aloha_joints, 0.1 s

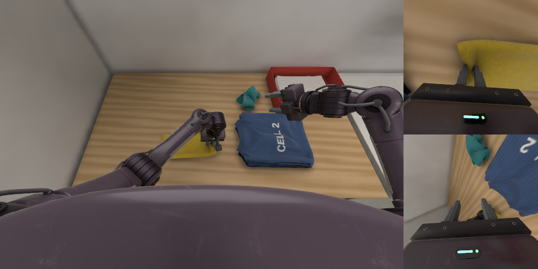R joints -1 50 9 117 -68 -19 -27, 506 -265 289, 58 41 -71, -58 -41 -71, 50. L joints 29 -8 -40 50 -45 -78 -92, 461 -42 16, -1 10 -99, -8 99 10, 14. Torso joints 895. Base. Head 0 62. Camera 118 -3 767, 47 0 -88, 0 -100 0
[0.508, -0.142, -0.698, 0.877, -0.787, -1.365, -1.614, 0.13, -0.022, 0.870, 0.157, 2.034, -1.186, -0.332, -0.470, 0.45, 0.895, 0.000, 0.000, 0.000, 0.001, 1.082]

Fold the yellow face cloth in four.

[0.499, -0.128, -0.699, 0.886, -0.790, -1.353, -1.615, 0.10, -0.018, 0.871, 0.154, 2.034, -1.187, -0.334, -0.468, 0.45, 0.895, 0.000, 0.000, 0.000, 0.001, 1.081]
